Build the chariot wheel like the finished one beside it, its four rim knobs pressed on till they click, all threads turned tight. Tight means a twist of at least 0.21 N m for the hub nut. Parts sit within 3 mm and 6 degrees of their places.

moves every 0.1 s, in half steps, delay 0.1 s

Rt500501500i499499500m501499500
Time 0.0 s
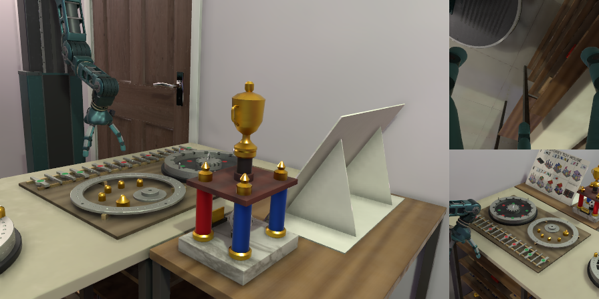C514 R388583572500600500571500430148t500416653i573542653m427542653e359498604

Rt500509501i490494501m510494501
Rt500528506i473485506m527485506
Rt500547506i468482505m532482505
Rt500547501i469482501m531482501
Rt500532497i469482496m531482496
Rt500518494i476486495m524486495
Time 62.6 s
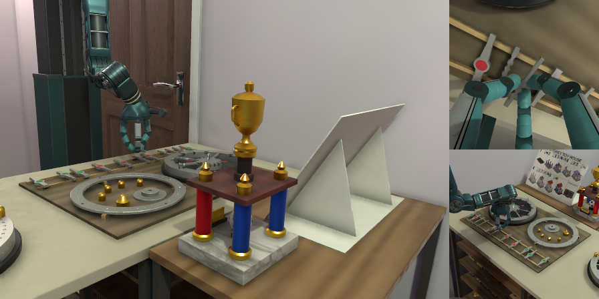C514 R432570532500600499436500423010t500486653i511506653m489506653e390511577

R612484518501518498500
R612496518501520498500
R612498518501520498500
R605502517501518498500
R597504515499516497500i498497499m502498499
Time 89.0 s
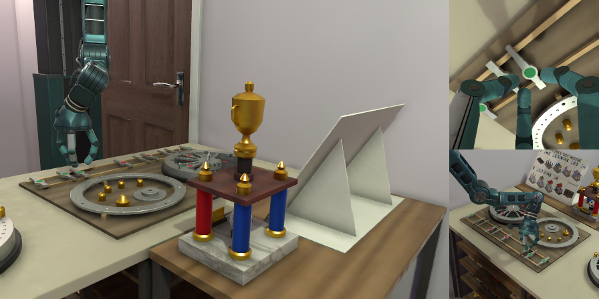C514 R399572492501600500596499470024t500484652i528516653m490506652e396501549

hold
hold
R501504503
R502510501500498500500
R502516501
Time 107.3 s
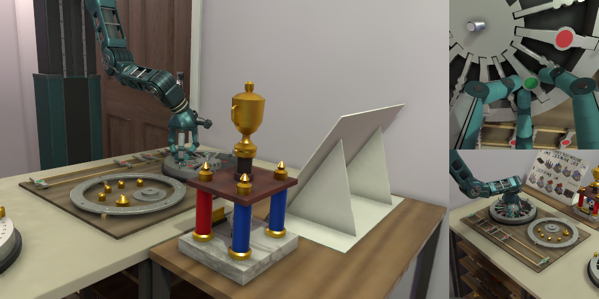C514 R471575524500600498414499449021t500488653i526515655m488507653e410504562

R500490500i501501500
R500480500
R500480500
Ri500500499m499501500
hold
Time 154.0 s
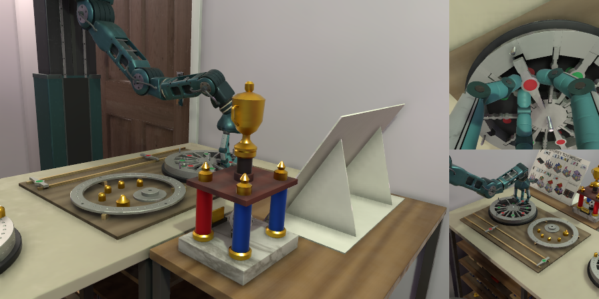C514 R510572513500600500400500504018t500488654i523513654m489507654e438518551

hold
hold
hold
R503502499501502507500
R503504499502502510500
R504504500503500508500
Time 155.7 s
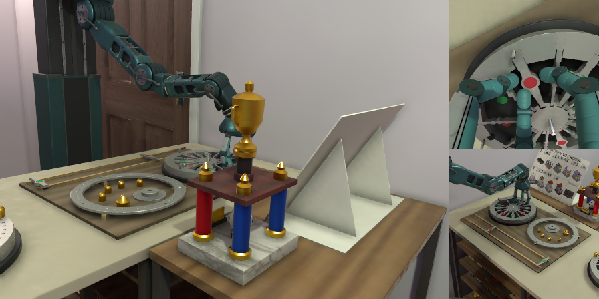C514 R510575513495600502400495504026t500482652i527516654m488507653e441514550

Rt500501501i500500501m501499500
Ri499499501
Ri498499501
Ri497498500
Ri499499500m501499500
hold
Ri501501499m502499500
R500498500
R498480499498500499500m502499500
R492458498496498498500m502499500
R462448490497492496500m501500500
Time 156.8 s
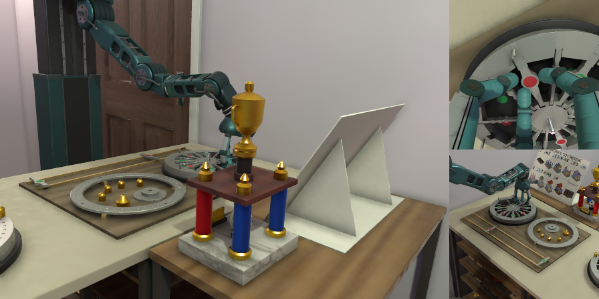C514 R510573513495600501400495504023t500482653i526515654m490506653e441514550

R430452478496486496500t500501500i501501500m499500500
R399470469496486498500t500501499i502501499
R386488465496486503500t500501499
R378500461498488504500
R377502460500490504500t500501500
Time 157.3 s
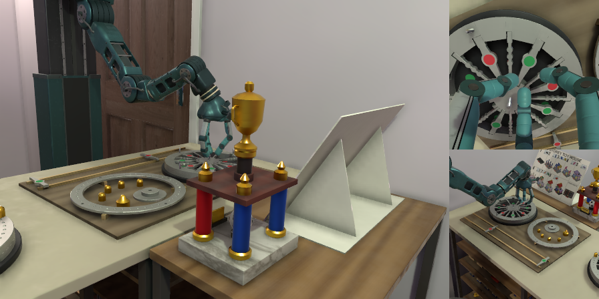C514 R494564508498600497400498496023t500483653i527516653m490506653e428526550

R376500462498490504500
R378500463498492504500
R376502462498494504500
R378500461496496503500
R378500461495498502500
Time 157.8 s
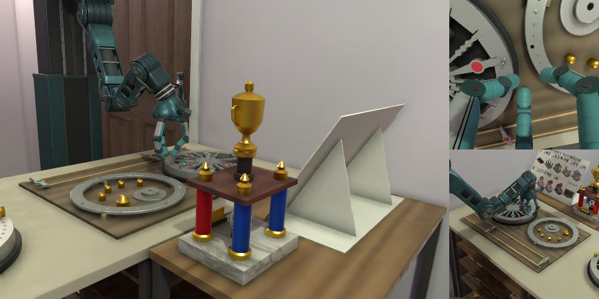C514 R463564498496600495401496487024t500484653i528516653m490506653e411534547

R378500461495500502500
R378502461496502500500
R378500463496504500500
R378500463494506499500
R380500462494506499500
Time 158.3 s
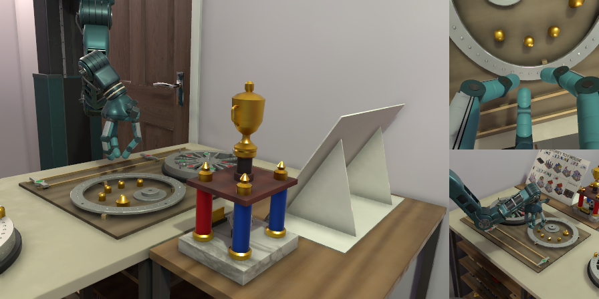C514 R427564487497599490401495487024t500484653i528516653m490506653e396537546

R380500462495508497500
R380502462495512497500
R387510466499512497500
R399522469508510497500
R423536475517508497500
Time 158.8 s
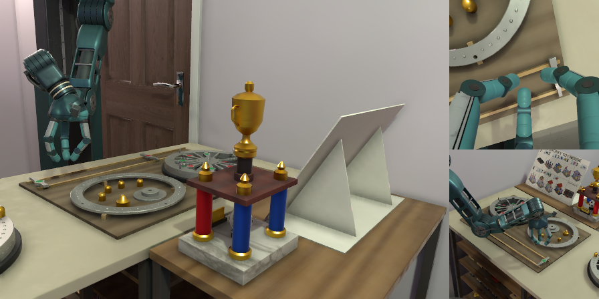C514 R396565477499599486400498495024t500484653i528516653m490506653e382537544

R449546481521506499500
R474546489518502500500
R491538496
R500522500502500501500
hold
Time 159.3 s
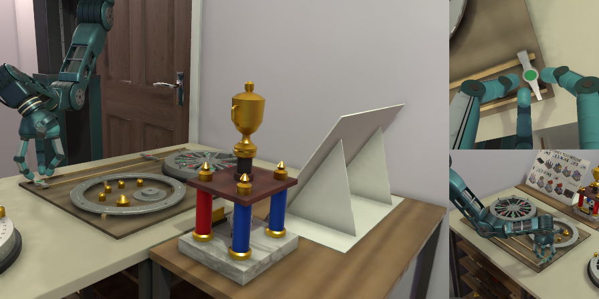C514 R384575473500600500400500499024t500484653i528516653m490506653e376532537

hold
hold
R500504500500504500500
R498510499500508500500
R498514499
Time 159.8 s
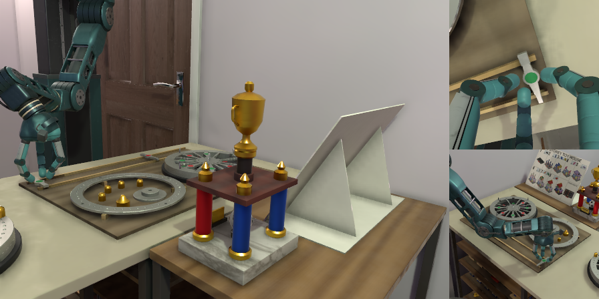C514 R384576474500600500400500500024t500484653i528516653m490506653e376532538

R500516500
R500514500
R500512500
hold
hold
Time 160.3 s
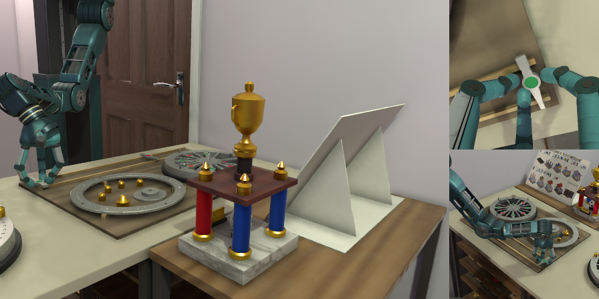C514 R384580473500600500400500503024t500484653i528516653m490506653e376533538

hold
Rt500504500i494496500
hold
Rt500503500i494496500
Ri493496499m500500499
Ri492496499
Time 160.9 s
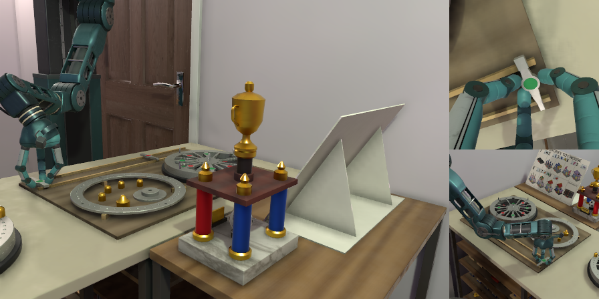C514 R384580473500600500400500503019t500487653i525514654m490506653e376533539

Rt500502499m500500499
Rt500503498
Rt500504498m501499499
Rt500504498m502499499
hold
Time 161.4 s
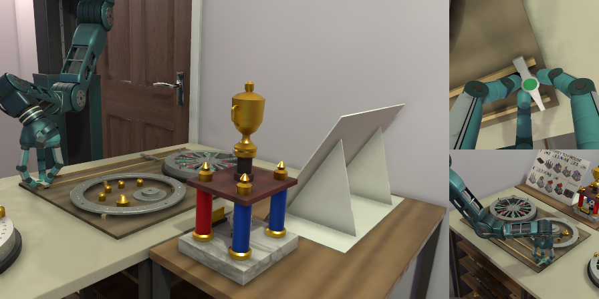C514 R384580473500600500400500503019t500488652i523513655m489507652e376533539

hold
hold
R504480502496498500500
R509458504488496501500
R527438513479490503500
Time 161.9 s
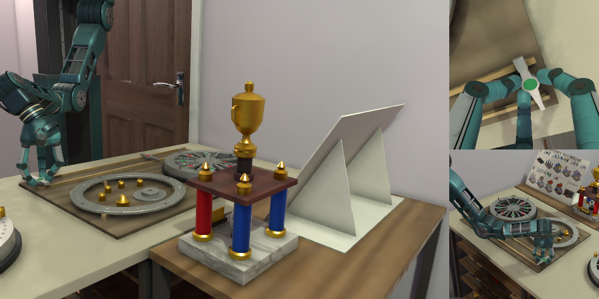C514 R385577473500600498400500502019t500488652i523514655m489507652e376533539

R552432526471482504500
R580440538470478501500
R598456545476476499500
R608474548487474500500
R612490549494472499500
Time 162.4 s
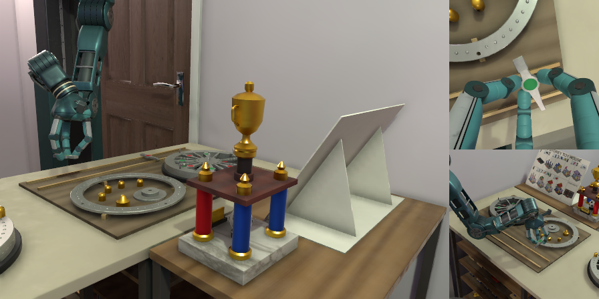C514 R400564480501597476401498487019t500488652i523514655m489507652e383540549

R613498550498472499500
R613500548501472498500
R613500548504470500500
R613500548506470501500
R614500549508470502500
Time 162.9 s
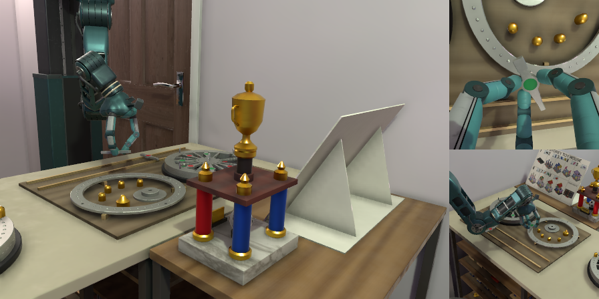C514 R429562493507597475407497463019t500488652i523514655m489507652e394542554

R614500549508470502500
R614498549507472504500
R613498548507474504500
R614498549509476504500
R613500546510480503500
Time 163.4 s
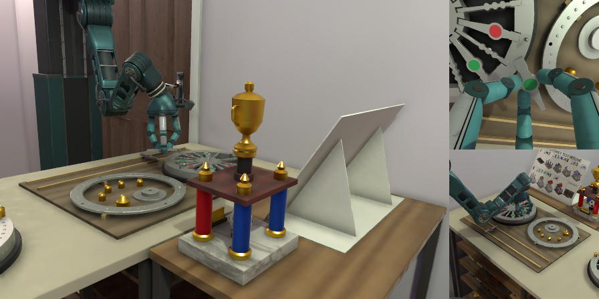C514 R462562507508598485422497438018t500488652i523514655m489507652e408537552

R613500546508484502500
R614500549507486504500
R614498549507490504500
R613498548506494501500
R605504544508500502500
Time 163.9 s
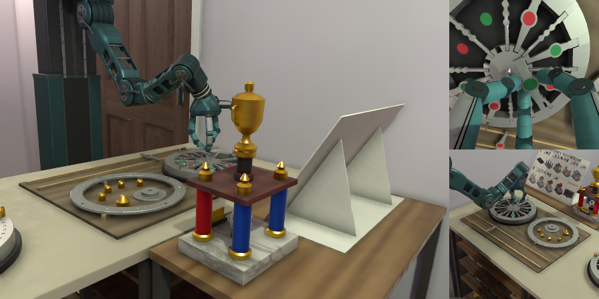C514 R492563520505600493430499429018t500488652i523514655m489507652e427528551

R594512540509504504500
R574526531508508506500
R553538520506512505500
R527540509504510502500
R508536502502506501500
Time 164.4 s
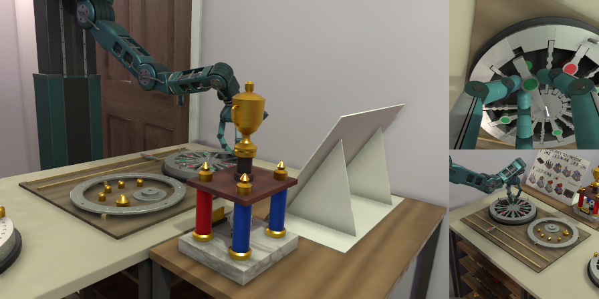C514 R511568528500600499427499432018t500488652i523514655m489507652e442514552

R499522497
hold
hold
hold
R500500500494498499500
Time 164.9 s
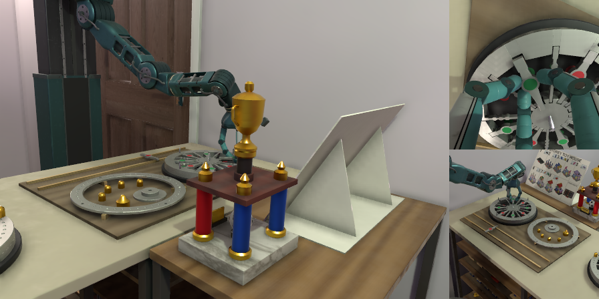C514 R512572529500600500425500434018t500488652i523514655m489507652e443513552

R499502502487496500500
R501504503489496499500
R499504502
R500506500
R500508500
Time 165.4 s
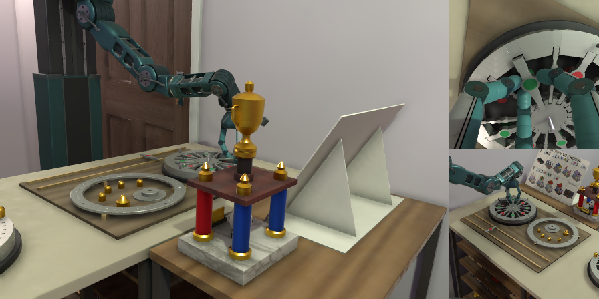C514 R512573529500600494427496432018t500488652i523514655m489507652e442515554

R500508500
R500506500
hold
hold
hold
Rt500493500i506503500m501499501
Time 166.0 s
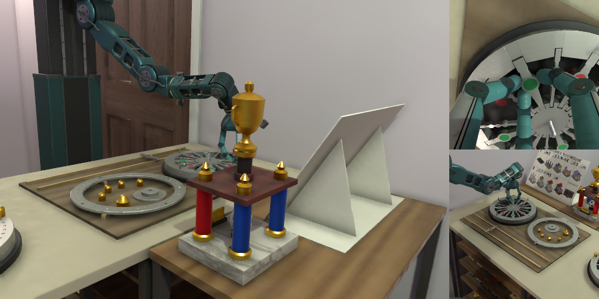C514 R512575529500600494427496432018t500488652i523514655m489507652e442515554

Rt500494499m502499501
Rt500494499i506503500m503498501
Rt500499500i502501500m503498500
R500500500t500501500m503498498
Rt500502501i499500501m500500499
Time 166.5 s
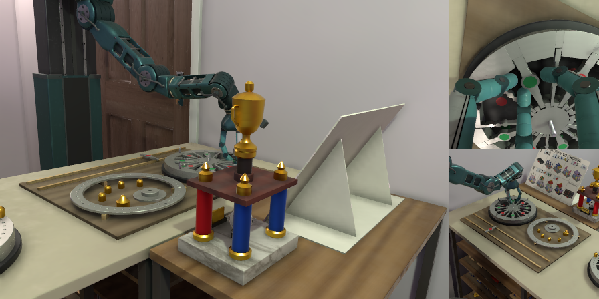C514 R512575529500600494427496432025t500481651i528516655m490506654e442515554

Ri498499501m497502499
Ri497498501m496502500
Rt500501500m497502499
Ri500500499m500500499
Rm502499500
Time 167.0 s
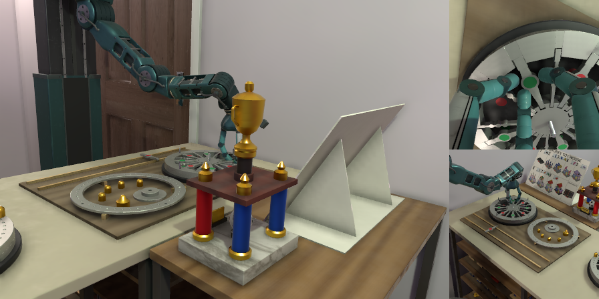C514 R512575529500600494427496432024t500483652i526515656m487507653e442515554

hold
R500496500i502501499m502499500
R499480502i502501499
R495460502500502500500i502501499
R471448508500512500500i501501499
R445446515500524500500
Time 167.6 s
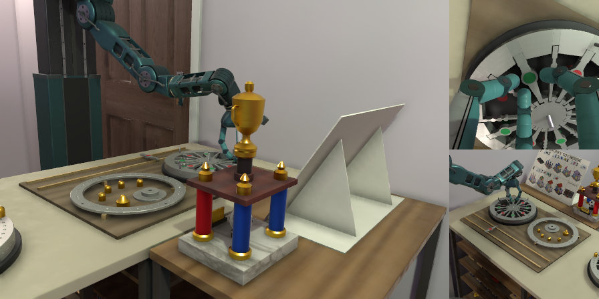C514 R512571529500600494426496433024t500484652i528516654m489506653e442516554

R416460525501534498500
R398476529503542499500
R383492533503548499500
R377498535504552500500
R377502535504552500500
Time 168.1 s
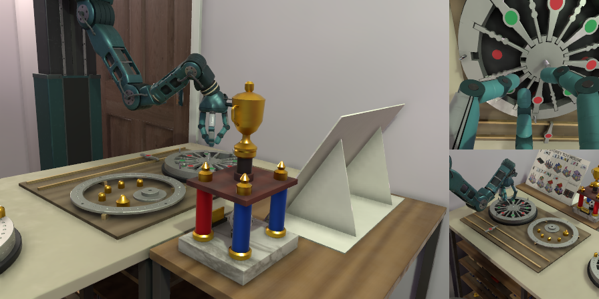C514 R491562535501600494409498458024t500484652i528516653m489506652e425534562

R377502535504552500500
R377502535504552502500
R377504535504552502500
R385516532504548500500
R395530530504544500500
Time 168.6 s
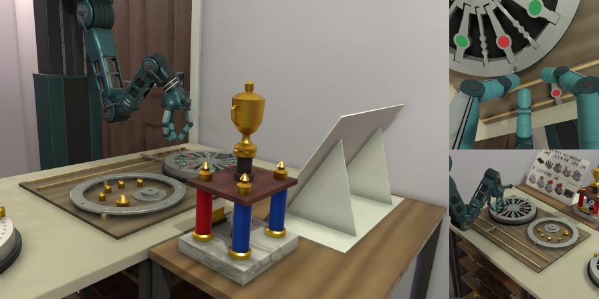C514 R459562544500600497400500503024t500484652i528516653m489506652e401547576

R419542524504534502500
R445550515501522503500
R471552508501512503500
R489544504
R497528501
